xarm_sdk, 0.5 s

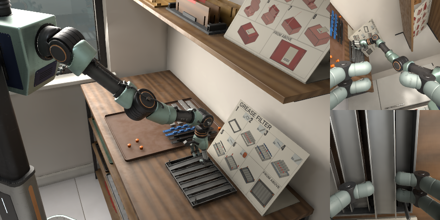R 359 -663 14, 2 -1 -100, 69 72 1, 23, tips 0 -21 130, 12 19 130, -12 19 130. L 355 46 359, 6 -100 -2, -38 -4 92, 33, tips 0 26 129, 12 -24 130, -12 -25 131. Base. Camera -721 -908 974, 79 31 -53, 38 -93 2
right.set_servo_cartesian([358.8, -663.0, 13.7, 179.5, 1.1, 136.3])
right.set_gripper_position(156)
right.move_thumb(0.0, -21.3, 129.8)
right.move_index(11.5, 18.9, 130.4)
right.move_middle(-11.5, 18.8, 130.1)
left.set_servo_cartesian([355.4, 46.1, 359.1, 91.1, -22.7, 2.8])
left.set_gripper_position(225)
left.move_thumb(0.0, 26.1, 129.2)
left.move_index(11.5, -24.3, 130.4)
left.move_middle(-11.5, -24.5, 130.5)
base.move(0.0, 0.0, 0.0)

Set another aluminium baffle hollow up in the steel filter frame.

right.set_servo_cartesian([358.5, -661.7, 11.3, 179.3, -1.5, 136.3])
right.set_gripper_position(55)
right.move_thumb(0.0, -13.9, 126.8)
right.move_index(11.5, 12.6, 128.0)
right.move_middle(-11.5, 12.4, 127.8)
left.set_servo_cartesian([355.6, 46.4, 359.0, 91.1, -22.7, 2.8])
left.move_thumb(0.0, 26.0, 129.2)
left.move_index(11.5, -23.7, 130.3)
left.move_middle(-11.5, -24.7, 130.5)
base.move(-0.1, -0.1, 0.0)
